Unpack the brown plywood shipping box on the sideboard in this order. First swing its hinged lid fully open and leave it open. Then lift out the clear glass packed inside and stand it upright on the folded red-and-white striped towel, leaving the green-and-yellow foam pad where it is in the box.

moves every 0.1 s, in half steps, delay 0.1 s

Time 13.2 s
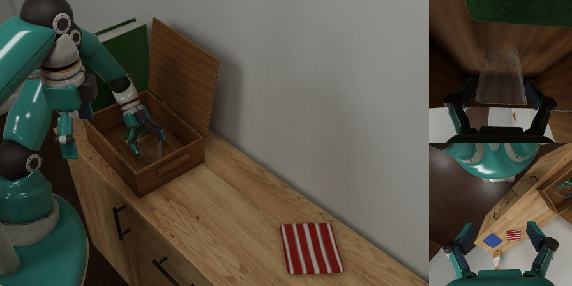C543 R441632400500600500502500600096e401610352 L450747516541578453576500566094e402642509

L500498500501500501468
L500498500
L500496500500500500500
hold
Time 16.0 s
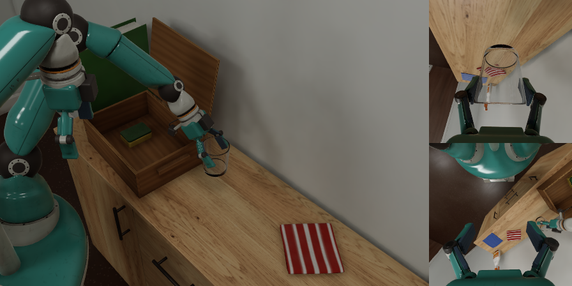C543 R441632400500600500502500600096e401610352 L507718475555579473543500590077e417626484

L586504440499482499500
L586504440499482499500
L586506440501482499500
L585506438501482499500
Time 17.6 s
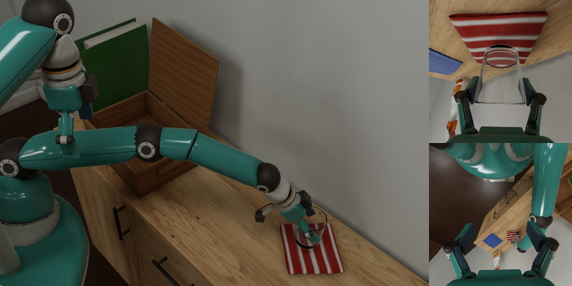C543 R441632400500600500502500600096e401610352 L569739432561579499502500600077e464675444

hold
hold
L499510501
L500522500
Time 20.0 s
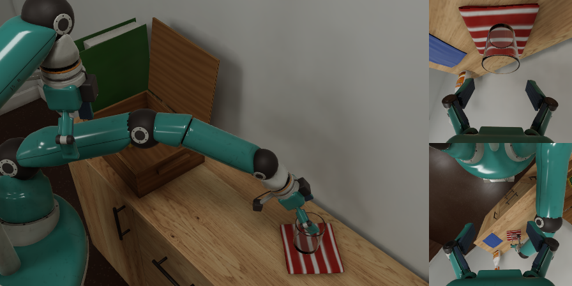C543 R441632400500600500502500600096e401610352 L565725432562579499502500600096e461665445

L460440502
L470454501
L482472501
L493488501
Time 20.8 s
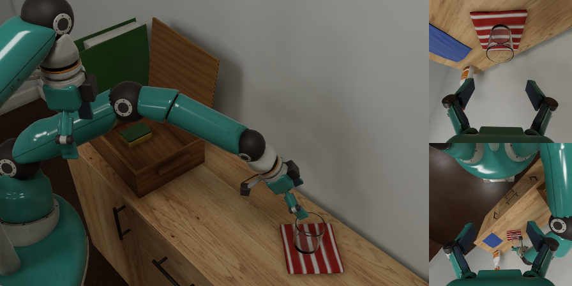C543 R441632400500600500502500600096e401610352 L558713433562579499502500600096e454649449

hold
hold
hold
hold
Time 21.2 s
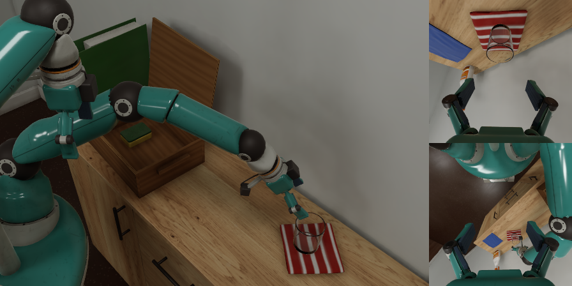C543 R441632400500600500502500600096e401610352 L558713433562579499502500600096e454649449

hold
hold
hold
hold
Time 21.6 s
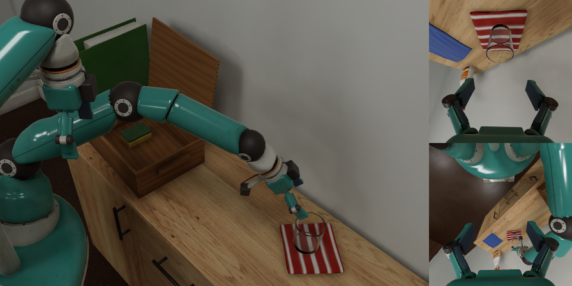C543 R441632400500600500502500600096e401610352 L558713433562579499502500600096e454649449

hold
hold
hold
hold
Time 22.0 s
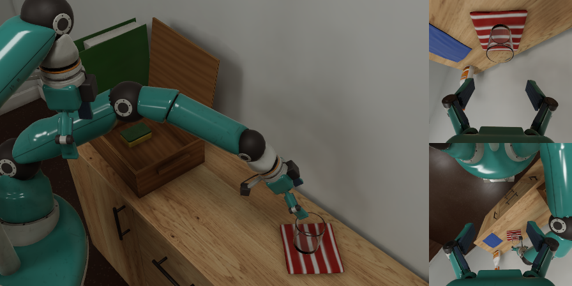C543 R441632400500600500502500600096e401610352 L558713433562579499502500600096e454649449

done
